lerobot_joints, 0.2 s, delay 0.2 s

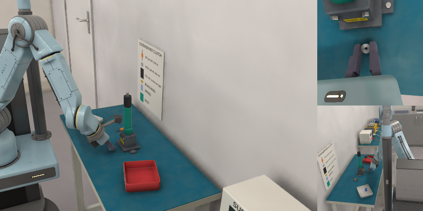R joints -58 25 -16 127 75 41 41, 321 392 26, -8 60 -80, 99 12 -1, 16. Torso joints 320. Base. Camera 1323 72 669, -81 42 -41, 44 90 3
{"j1.pos": -57.7, "j2.pos": 25.1, "j3.pos": -15.7, "j4.pos": 126.9, "j5.pos": 74.6, "j6.pos": 41.3, "j7.pos": 41.5, "grip.pos": 23, "t1.pos": 319.5, "forward.pos": 0.0, "left.pos": 0.0, "turn_left.pos": 0.0}

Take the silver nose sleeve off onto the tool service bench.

{"j1.pos": -57.3, "j2.pos": 26.3, "j3.pos": -15.2, "j4.pos": 127.2, "j5.pos": 76.8, "j6.pos": 41.3, "j7.pos": 38.9, "grip.pos": 0, "t1.pos": 319.5, "forward.pos": -0.2, "left.pos": 0.0, "turn_left.pos": 0.0}
